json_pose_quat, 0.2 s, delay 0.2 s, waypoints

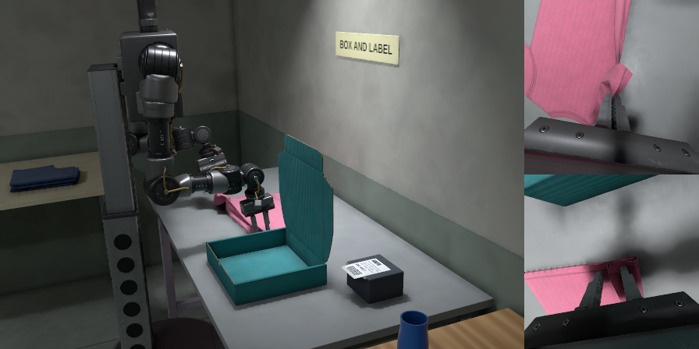R 366 -200 20, 14 2 -99, -98 -14 -14, 32. L 258 91 102, 21 -27 -94, -97 -17 -16, 4. Base. Camera 22 -1912 781, 19 93 -30, 98 -22 -4
{"right": {"position": [0.366, -0.200, 0.020], "rotation": [0.053, -0.753, 0.654, -0.046], "gripper": 0.032}, "left": {"position": [0.258, 0.091, 0.102], "rotation": [0.034, 0.746, -0.643, 0.168], "gripper": 0.004}, "base": [0.000, 0.000, 0.000]}

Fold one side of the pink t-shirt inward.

{"right": {"position": [0.367, -0.200, 0.019], "rotation": [0.054, -0.753, 0.654, -0.047]}, "left": {"position": [0.312, 0.097, 0.093], "rotation": [0.050, 0.677, -0.724, 0.123], "gripper": 0.000}}
